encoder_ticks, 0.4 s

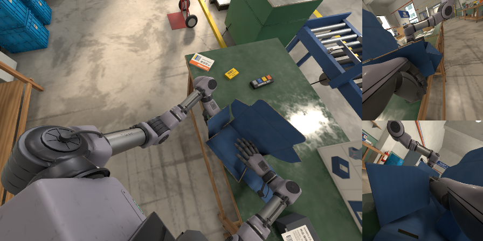R joints 16 8 76 78 -84 -81, 489 -108 832, 4 56 -83, 20 81 56, 29, tips 54 104 74, 30 143 97, 5 153 102, -20 144 97, -44 122 85. L joints 30 2 70 51 -108 -71, 490 140 862, -27 -17 -95, -3 99 -17, 0, tips 15 -46 120, 21 -54 123, 5 -56 123, -12 -56 122, -30 -57 109. Torso joints 510. Base. Camera 198 41 1597, 25 27 -93, 73 -68 0
2233,2135,2907,2936,1094,1127,29,54,104,74,30,143,97,5,153,102,-20,144,97,-44,122,85,2385,2065,2850,2632,814,1238,0,15,-46,120,21,-54,123,5,-56,123,-12,-56,122,-30,-57,109,510,0,0,2048

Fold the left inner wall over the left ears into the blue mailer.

2233,2136,2904,2939,1095,1123,29,56,104,74,30,143,97,5,153,102,-21,144,97,-44,122,85,2383,2066,2856,2634,810,1242,0,15,-45,120,21,-51,123,5,-55,124,-11,-53,122,-29,-53,109,510,0,0,2048
